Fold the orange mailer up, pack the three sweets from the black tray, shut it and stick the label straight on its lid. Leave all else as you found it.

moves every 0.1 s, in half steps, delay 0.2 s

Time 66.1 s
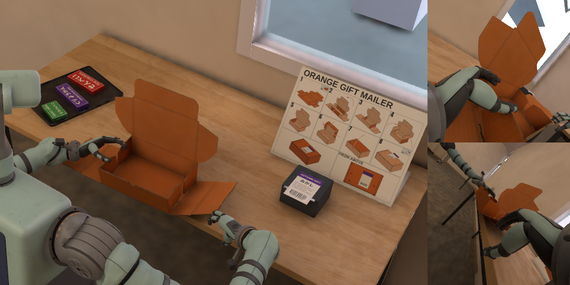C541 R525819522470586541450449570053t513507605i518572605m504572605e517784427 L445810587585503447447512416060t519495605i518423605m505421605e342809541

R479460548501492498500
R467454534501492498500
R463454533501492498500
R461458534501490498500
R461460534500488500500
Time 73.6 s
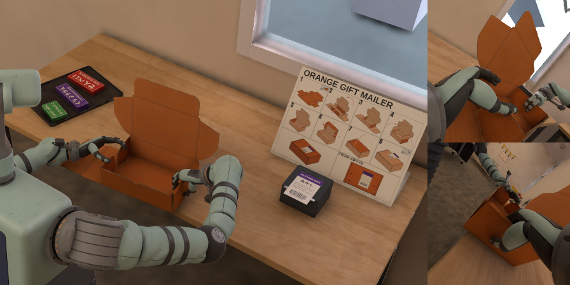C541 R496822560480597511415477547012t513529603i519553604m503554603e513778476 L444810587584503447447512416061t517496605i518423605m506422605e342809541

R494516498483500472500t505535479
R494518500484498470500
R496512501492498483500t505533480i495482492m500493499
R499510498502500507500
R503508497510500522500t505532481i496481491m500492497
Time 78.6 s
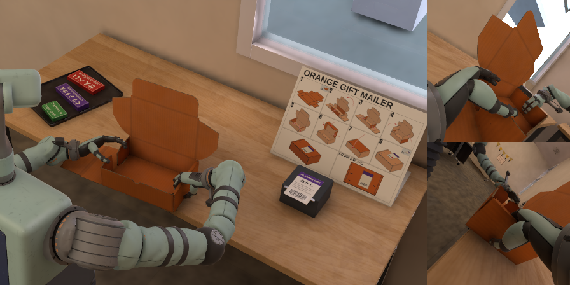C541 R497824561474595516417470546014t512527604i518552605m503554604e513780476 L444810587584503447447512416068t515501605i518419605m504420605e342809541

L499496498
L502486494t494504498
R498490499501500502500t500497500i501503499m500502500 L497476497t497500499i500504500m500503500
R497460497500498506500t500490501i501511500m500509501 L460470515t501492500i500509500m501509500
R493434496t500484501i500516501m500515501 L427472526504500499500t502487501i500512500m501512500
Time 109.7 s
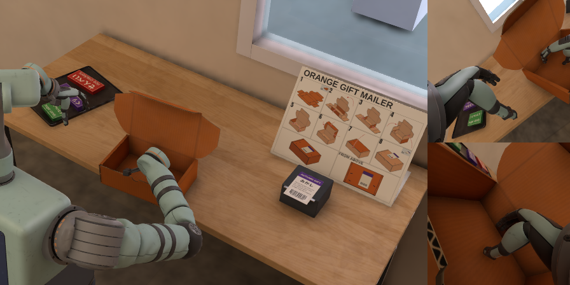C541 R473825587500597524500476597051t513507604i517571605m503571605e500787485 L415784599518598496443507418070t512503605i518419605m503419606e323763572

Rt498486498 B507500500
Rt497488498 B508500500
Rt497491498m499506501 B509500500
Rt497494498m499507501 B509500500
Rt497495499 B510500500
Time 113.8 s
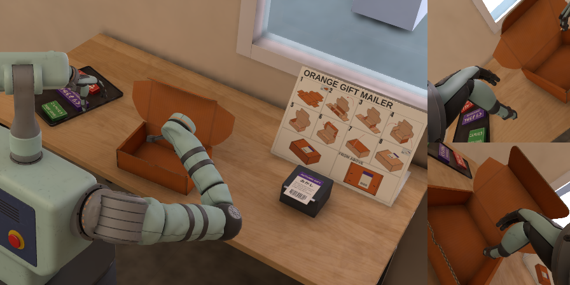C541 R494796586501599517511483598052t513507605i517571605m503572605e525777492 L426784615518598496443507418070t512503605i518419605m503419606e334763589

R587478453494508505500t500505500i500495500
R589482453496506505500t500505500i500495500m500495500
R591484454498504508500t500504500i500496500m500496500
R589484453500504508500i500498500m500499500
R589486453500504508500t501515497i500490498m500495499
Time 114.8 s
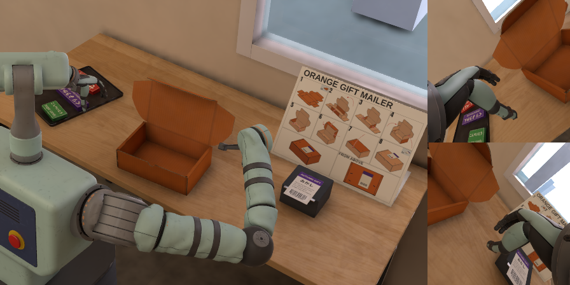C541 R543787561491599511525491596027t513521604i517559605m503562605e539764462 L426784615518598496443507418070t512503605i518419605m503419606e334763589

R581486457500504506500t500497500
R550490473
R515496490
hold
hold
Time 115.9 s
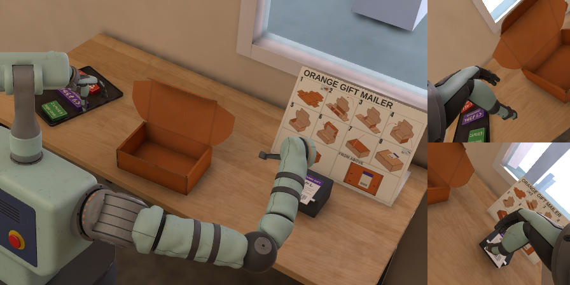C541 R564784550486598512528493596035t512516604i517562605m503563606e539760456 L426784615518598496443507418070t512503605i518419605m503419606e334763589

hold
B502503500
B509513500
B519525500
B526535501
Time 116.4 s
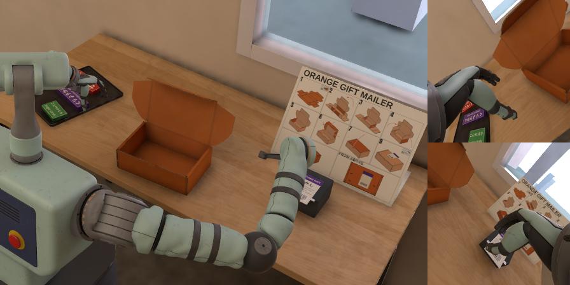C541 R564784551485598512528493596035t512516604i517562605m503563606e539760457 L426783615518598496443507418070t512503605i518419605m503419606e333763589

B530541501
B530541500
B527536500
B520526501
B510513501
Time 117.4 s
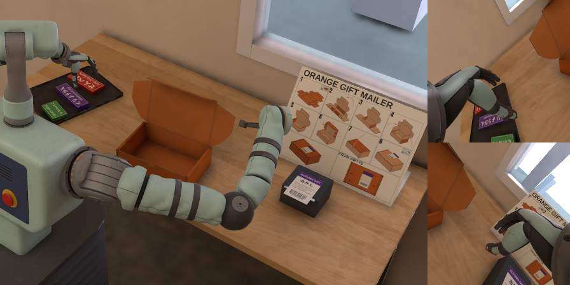C541 R553783580485598512528493596035t512516604i517563605m503563606e528760486 L415783644518598496443507418070t512503605i518419605m503419606e322763619

hold
R499496498
hold
hold
L492514535501502502500t500501500i500498500m500498500
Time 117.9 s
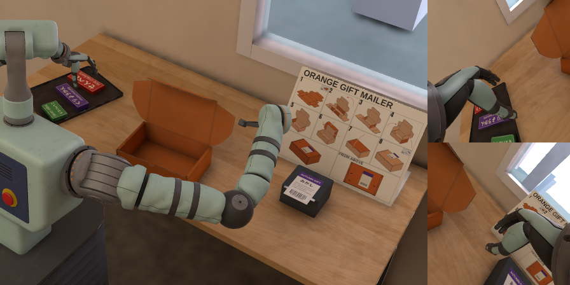C541 R552784581486598511528493596035t512516604i517563605m503563606e528760487 L414784646518598496443507418070t512503605i518419605m503419606e322763619

L485530573502502507500t500503500i500497500m500497500
L481534584502502509500
L482534582502502507500
L480534580504502507500
L480534580504504507500
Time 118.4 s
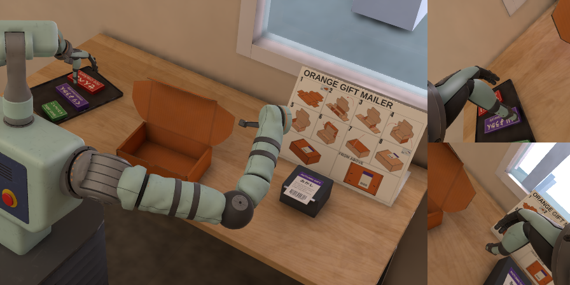C541 R552784581486598511528493596035t512516604i517563605m503563606e528760487 L412790660513599496442504419076t512505605i518416605m503416606e323765619

L482534582504504507500
L482534582504502507500
L482534582504502507500
L482534582504502507500
L482534580503502509500
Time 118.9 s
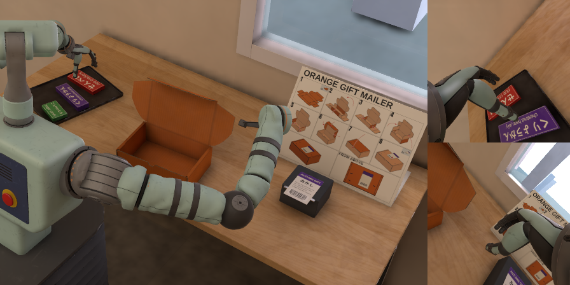C541 R552784581486598511528493596035t512516604i517563605m503563606e528760487 L407801683506600497439502421076t512506605i518416605m503416606e330768621

L484530575504502507500
L491518545505502506500
L496504513
hold
hold
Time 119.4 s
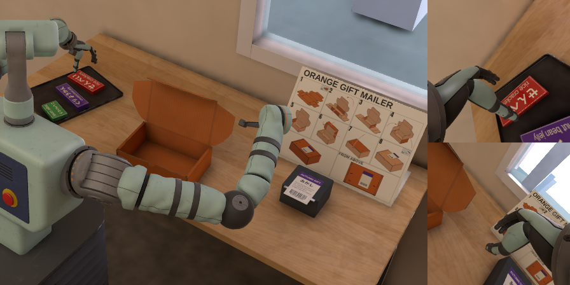C541 R553784581486598511528493596035t512516604i517563605m503563606e528760487 L403809701500600499437499422076t512506605i518416605m503416606e344768624

hold
hold
L499496498
hold
hold
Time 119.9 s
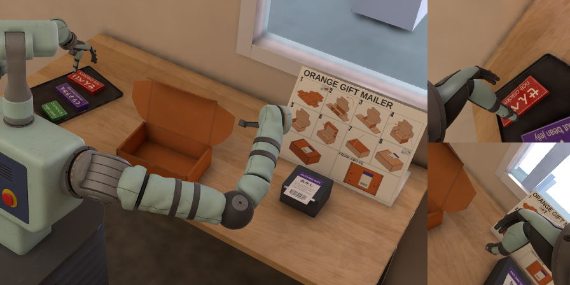C541 R552784581486598511528493596035t512516604i517563605m503563606e528760487 L403808701500600500437500422076t512506605i518416605m503416606e344768624

L496538499
L494578500501502498500
L496578499
L497558497
L497530497
hold
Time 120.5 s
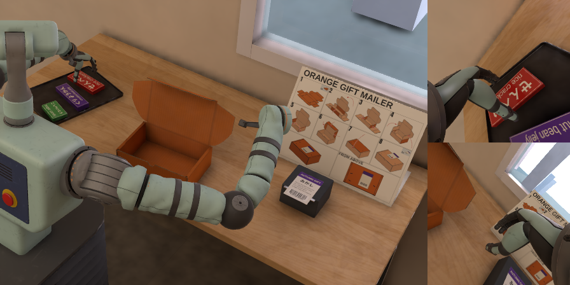C541 R552784581486598511528493596035t512516604i517563605m503563606e528760487 L403821701500600500436500423076t512506605i518416605m503416606e346773623

hold
L499496498t500498500i500503500m500502500
Lt500492500i500509500m500508500
Lt500489500i500512500m500511500
Lt500490500i500512500m500511500
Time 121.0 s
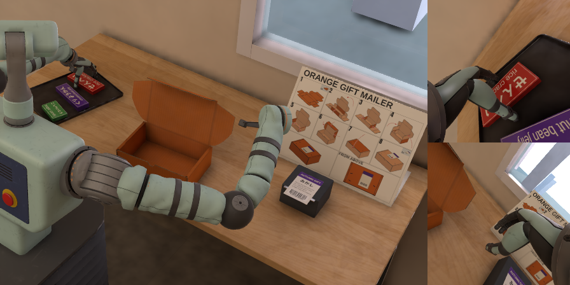C541 R552784581486598512528493596035t512516604i517563605m503563606e528760487 L402825701500600500436500423075t512505605i518417605m503417606e347774622

Lt500490500i500511500m500512500
Lt500495500i500504500m500501499
Lt501477498i500513499m500504499
Lt503461492i499523496m500510498
Lt504457488i499527494m500513497
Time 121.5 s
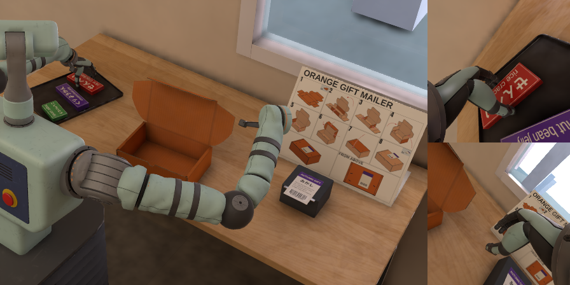C541 R552784581486598511528493596035t512516604i517563605m503563606e528760487 L402825701500600500436500423054t513496605i518430605m503429606e347774622

Lt504457487i499530493m500516497
Lm501516496
Li500531492
hold
Lt503459487i500529493m500515497
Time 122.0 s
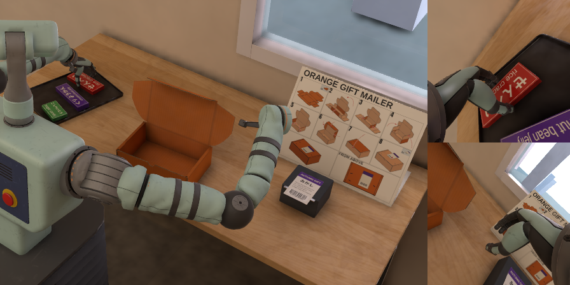C541 R552784581486598511528493596035t512516604i517563605m503563606e528760487 L402825701500600500436500423050t513492605i517429605m503429605e347774622

Lt503461488i500528493
Lt503464491i500526495m500513498
Lt503466492i499524495
Lm500512498
L499494498t503467493i499523496
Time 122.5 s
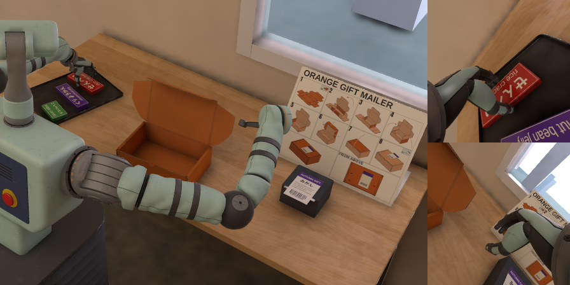C541 R552784581486598511528493596035t512516604i517563605m503563606e528760487 L402825701500600500436500423050t512493605i518430605m503429605e347774622

L499484498
L499468498
L499438498
L499410496t502465492
L505400483t502464491i499525495
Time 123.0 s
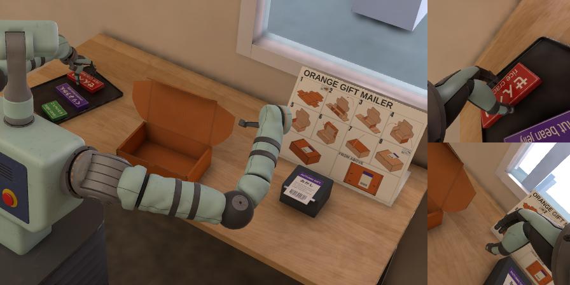C541 R552784581486598511528493596035t512516604i517563605m503563606e528760487 L402822701500600500436500423050t513493605i518430605m503429605e346773622

L512408466
L522438440500496500500t503463490m501513497
L531466415498492499500
L535486404498492499500
L535494402498492499500
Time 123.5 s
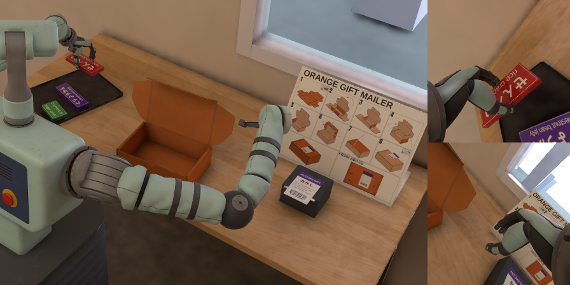C541 R552784581485598511528493596035t512516604i517563605m503563606e528760487 L405801694500600501438501422050t512493605i517430605m503429605e339767624

L537498403498492499500
L537498403498492499500
L538498401498494499500
L538498401498494501500
L537498403498492501500
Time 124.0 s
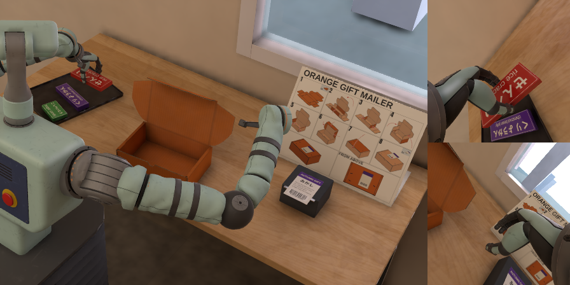C541 R552784581485598511528493596035t512516604i517563605m503563606e528760487 L415799668501600501444501417050t513493605i517430605m504429605e333769621

L537498403498492499500t503464491i500525495
L538498401498492499500
L538498401498492499500
L545496405500494500500
L551496411499494502500
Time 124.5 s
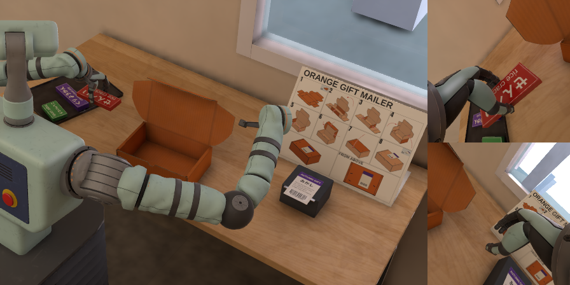C541 R552784581486598511528493596035t512516604i517563605m503563606e528760487 L425799641500600500451501413050t512493605i518430605m504429605e340773622

L562498418498494501500
L570498427
L579496438e601508484
L585496446
L588496451
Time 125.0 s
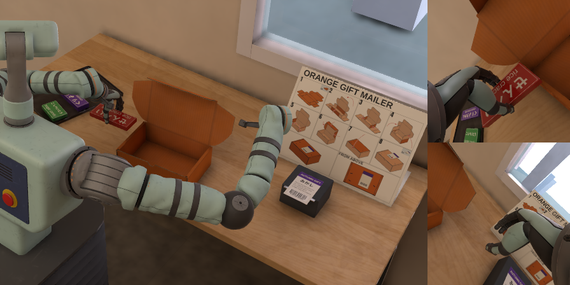C541 R553784581486598511528493596035t512516604i517563605m503563606e528760487 L441800618500600500455500410050t512493605i518430605m504429605e362775621

L589494453
L589496453
L587500453
L582512456
L570530462
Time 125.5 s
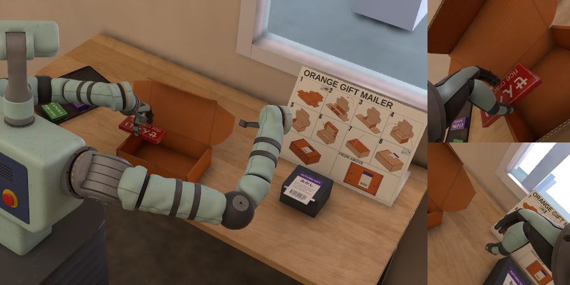C541 R553784581486598511528493596035t512516604i517563605m503563606e528760487 L466800604499600500456499410050t512493605i518430605m504429605e390774613

L542560477
L513584491
L498586499
L495576503
L496554501
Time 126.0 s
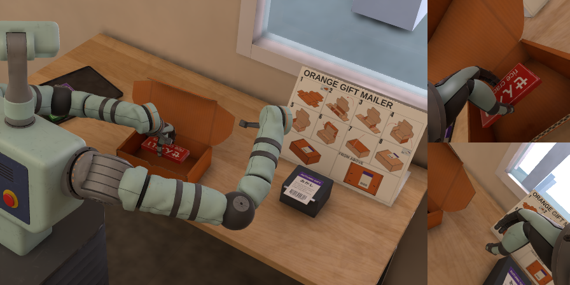C541 R553784581485598512528493596035t512516604i517563605m503563606e528760487 L482813596499600500456499410050t513493605i518430605m504429605e402776603

L496532499
L498512499
Le501494502
hold
hold
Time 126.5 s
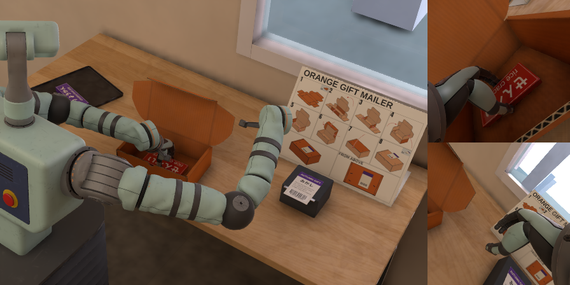C541 R553784581485598512528493596035t512516604i517563605m503563606e528760487 L482826596500600500455500411050t512493605i518430605m504429605e400781601

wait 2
Lt502481498i500513499m500506499
Lt500499500i500501500m500501500
Lt500501500i500499500m500499500
Lt500501500i500498500m500498500
Lt500501500i500498500m500498500
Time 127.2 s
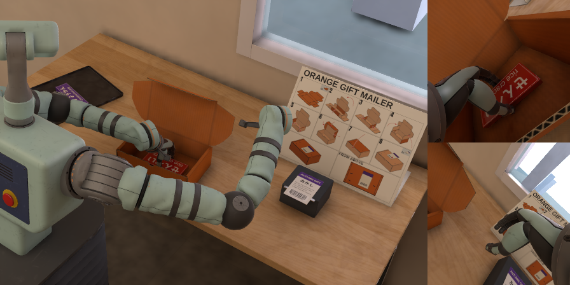C541 R553784581485598512528493596035t512516604i517563605m503563606e528760487 L482826596500600500455500411054t513495605i518429605m504428605e400780601

Lt500501500i500498500m500497500
Lt500507499i500493500m500492500
Lt500508500i500490500m500490500
Lt500505500i500494500m500494500
Lm500499500
Lt500499500
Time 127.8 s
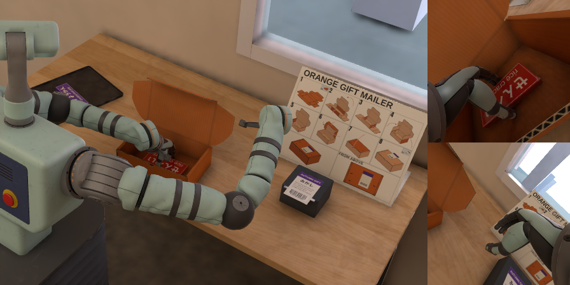C541 R553784581485598512528493596035t512516604i517563605m503563606e528760487 L482826596500600500455500411072t513503604i518419605m504418605e400780601

hold
L497474497
L493430494
L492402491e509474513
L488394492e511468514
L469410505502502501500t500496500i500504500m500504500e493474525
L438444525502508501500t500488501i499506501e455482547
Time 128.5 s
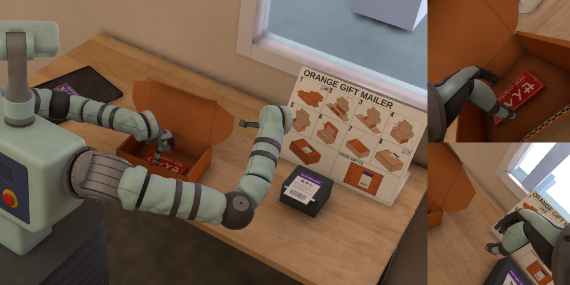C541 R553784581485598512528493596035t512516604i517563605m503563606e528760487 L481814595500600500455500411071t512503604i518419605m504419605e401777603

L415472541500510500500t500498500i500501500m500501500e425494557
L405486547499512502500t500493500i500504500m500502500
L402494548499512502500t501482499i500512500m500507500
L404498549499512502500t501500500i500499500m500501500
L406500551499512502500t500508500i500496500
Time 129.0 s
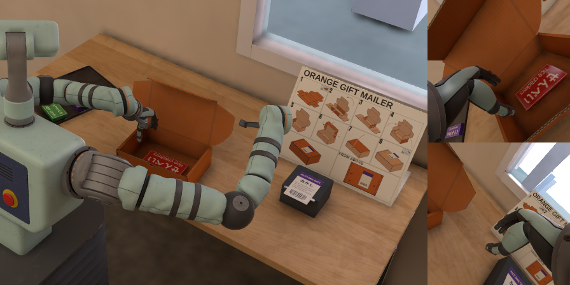C541 R553784581485598512528493596035t512516604i517563605m503563606e528760487 L464800603501600500449501414061t513496605i518423606m504422605e386774615

L407502554499512502500i500494499
L408504556499512502500
L410506557499512502500
L410508557499512502500
L412508557500510500500
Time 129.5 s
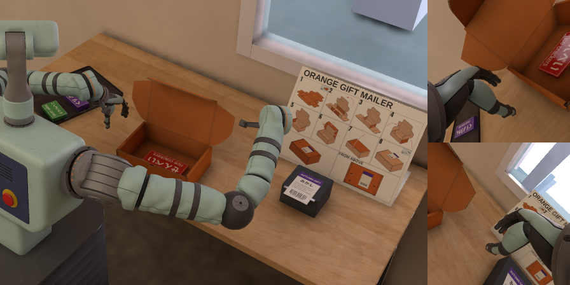C541 R553784581485598512528493596035t512516604i517563605m503563606e528760487 L439801617501600500439501421061t513498605i518424605m504423605e355775622

L412510557500510500500
L412510557500512500500
L412508557500512500500
L412508557500512500500
L414508558500512500500e429464466
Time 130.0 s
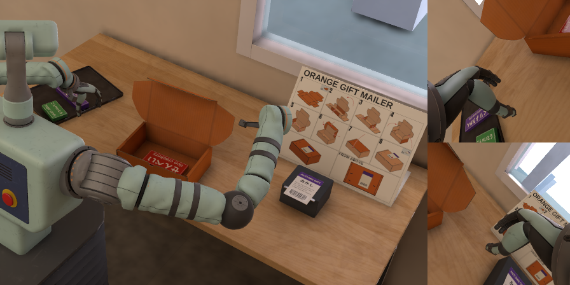C541 R552784581485598512528493596035t512516604i517563605m503563606e528760487 L416804634501600500430500428062t513498605i518423605m504423605e324769618

L414510558500512500500
L412510557502512501500
L413508555502512501500
L433504543500508500500
L469500520
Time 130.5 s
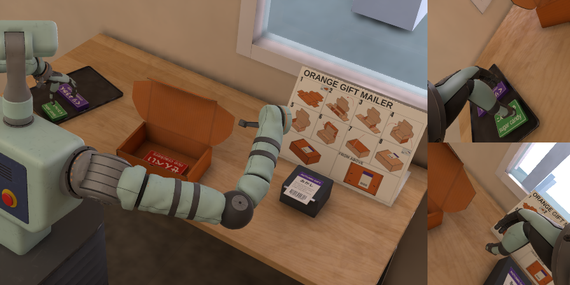C541 R552784581485598512528493596035t512516604i517563605m503563606e528760487 L392807650501600500422501437062t513498605i518423605m504423605e304757609

hold
L501498498501500502500
hold
hold
hold
